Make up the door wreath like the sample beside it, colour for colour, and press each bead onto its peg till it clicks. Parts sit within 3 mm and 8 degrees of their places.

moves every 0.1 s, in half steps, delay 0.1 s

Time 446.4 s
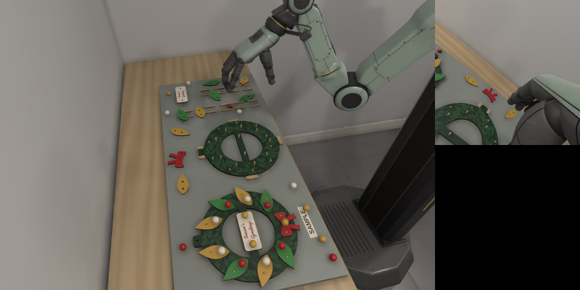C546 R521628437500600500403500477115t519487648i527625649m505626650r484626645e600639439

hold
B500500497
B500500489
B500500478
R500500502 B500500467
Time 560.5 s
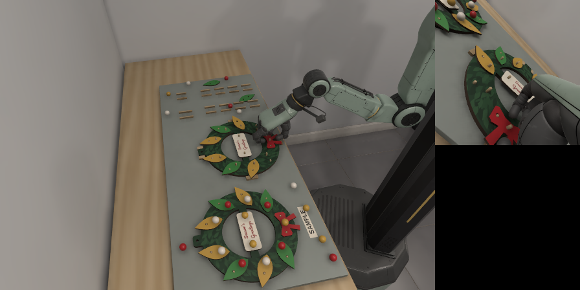C546 R541689434496599510403498478021t522528629i523585630m508553587r486548578e653661441

hold
R500486502500502500500
R499464504
R496454522498512500500
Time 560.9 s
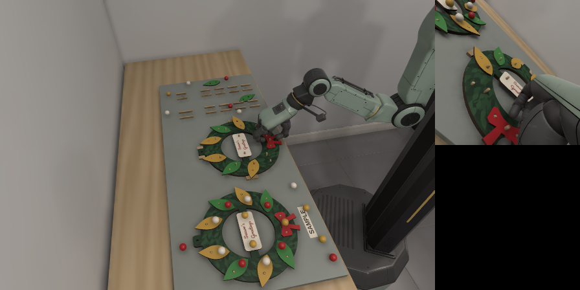C546 R541688434496599511402498478023t522527629i523585631m508553590r486548580e652661441

R490460551496528499500
R485474577496542499500
R481488590496548499500
R480498596496552499500
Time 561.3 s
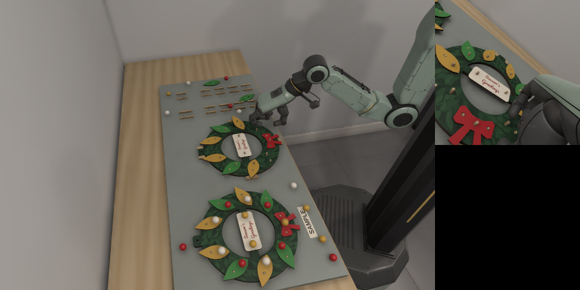C546 R539679447498600508400498502023t522527629i523585631m508553590r486548580e647661440

R482500598498554500500
R482502598498554500500
R480500598498554502500
R480500598497554504500
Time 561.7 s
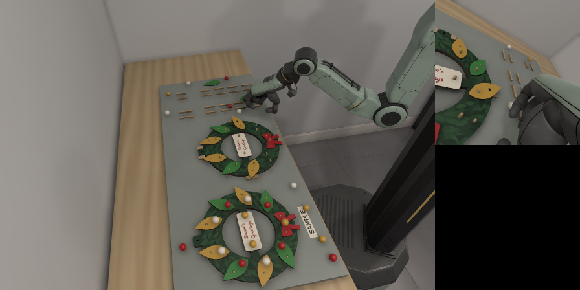C546 R535679468501600504409499542023t522527629i523585631m508553590r486548580e640661442

R482502598499554504500
R482502594500552502500
R484500586500548502500
R486502573500540502500
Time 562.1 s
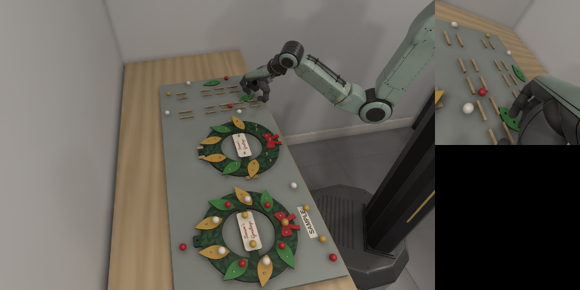C546 R531679487500600502429499571023t522527629i523585631m508553590r486548580e629660445

R491508555502530502500
R494508536502518502500
R498504514502508500500
hold
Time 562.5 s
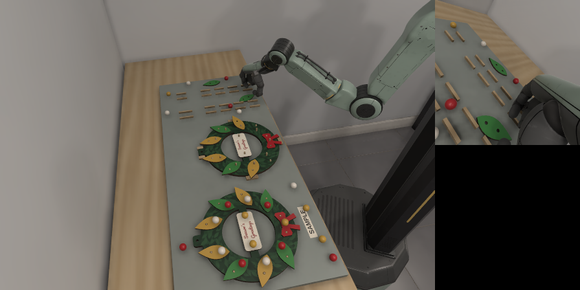C546 R529680500499600501448499586023t522527629i523585631m508553590r486548580e623658449

hold
hold
hold
Rt505502501i499504502m500500501
Rt531518503i499525508m499499518r500499508
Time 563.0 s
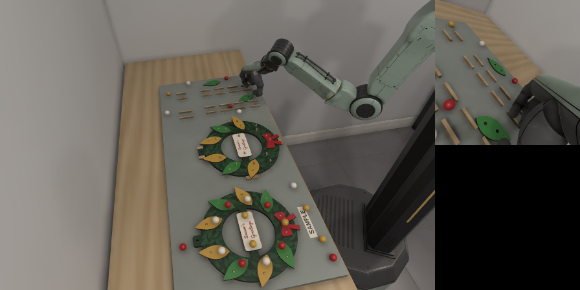C546 R529680500499600502449498586023t522527629i523585631m508553590r486548580e623658449

Rt552541494i501557504m497535554r498510539
Rt552562477i506567491m497598550r494560562
Rt525569463i510550483m499620513r491612535
Rt493559463i510524486m501586481r492610493
